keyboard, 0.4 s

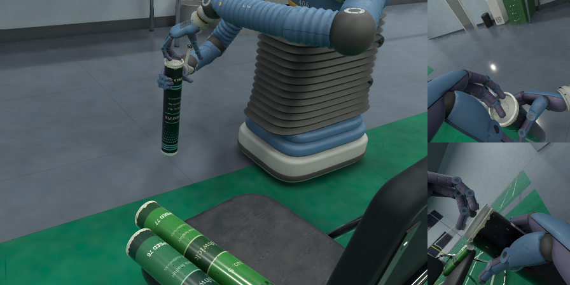R -81 579 1436, 38 -6 -92, -92 4 -38, 57, tips 9 8 145, 22 83 141, 6 77 141, -9 82 137. L -82 496 1457, -3 96 27, 100 2 4, 74, tips 13 27 139, 23 -79 142, 6 -46 139, -10 -80 137. Camera 1080, 3 50 86, 100 -7 0

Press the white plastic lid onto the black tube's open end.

R> x15 index -1 -1 1 L> a1 f9 w1 k1
